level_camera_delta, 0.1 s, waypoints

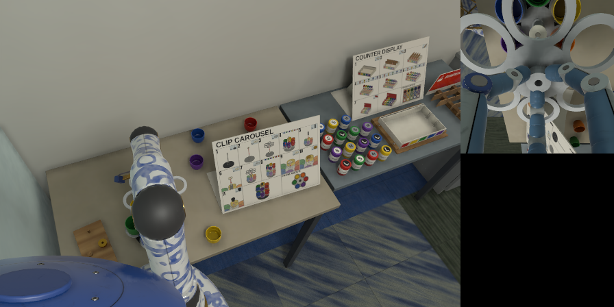R -160 1030 577, 1 100 0, 11 0 99, 20, tips 0 -17 146, 16 9 146, -17 10 146. Base. Camera 1298, 6 82 57, 100 -7 0

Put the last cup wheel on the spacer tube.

R485511493500499501485t500517491i478488487m521487487 B500500500
